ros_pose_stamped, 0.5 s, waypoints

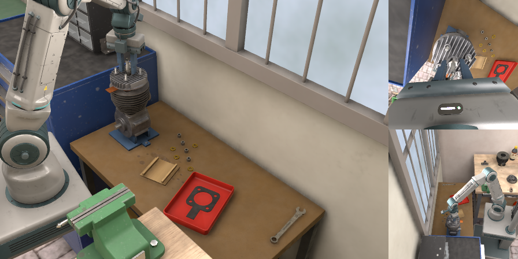R 448 205 277, -1 1 -100, 62 -79 -1, 31. Base. Camera -38 -881 943, 45 65 -61, 83 -56 2
pose: {position: {x: 0.4485, y: 0.2054, z: 0.2768}, orientation: {x: -0.945, y: -0.327, z: 0.002, w: 0.006}}
gripper: {position: 0.0314}
base: {forward: 0.0000, left: 0.0000, turn_left: 0.000}

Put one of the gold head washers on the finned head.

pose: {position: {x: 0.4560, y: 0.1904, z: 0.3495}, orientation: {x: -0.961, y: -0.275, z: 0.000, w: 0.005}}
